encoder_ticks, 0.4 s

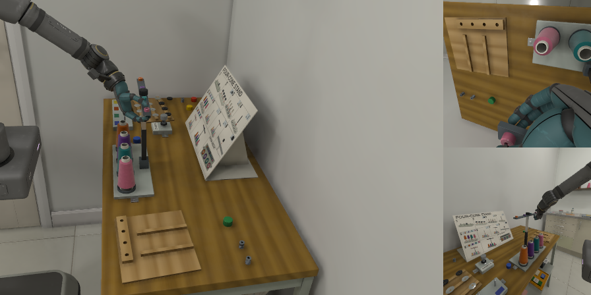R joints -82 15 -64 122 -58 39 -73, 494 -7 276, 75 -66 0, 0 0 -100, 27, tips 13 19 105, 17 59 105, 4 59 105. Torso joints 527. Base. Camera 414 -1036 780, 25 82 -51, 97 -24 10
1110,2220,1319,3441,1387,2494,1217,27,13,19,105,17,59,105,4,59,105,527,0,0,2048

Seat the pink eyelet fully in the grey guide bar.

1040,2160,1296,3480,1336,2550,1266,38,13,11,105,17,67,105,4,67,105,527,0,0,2048
